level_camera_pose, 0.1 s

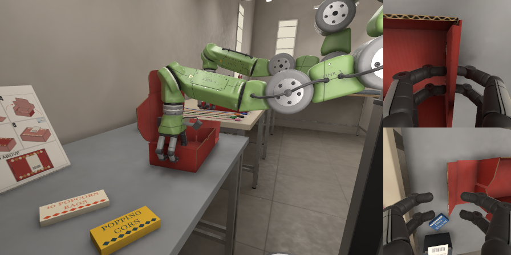R 72 170 972, -6 98 -16, -34 -17 -93, 44, tips 18 -30 131, 18 30 130, -18 30 130, -18 -30 131. L -54 272 629, -1 100 0, -34 0 -94, 5, tips 18 13 129, 18 -8 124, -18 -8 124, -18 13 129. Base. Camera 300, 1 25 97, 100 -2 0
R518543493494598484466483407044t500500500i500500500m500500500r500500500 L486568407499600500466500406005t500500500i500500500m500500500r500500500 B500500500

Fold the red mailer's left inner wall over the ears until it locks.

R518543493494599484466483407044t500499500 L487568407500600500466500406003t500501500i500499500m500500501r500499500
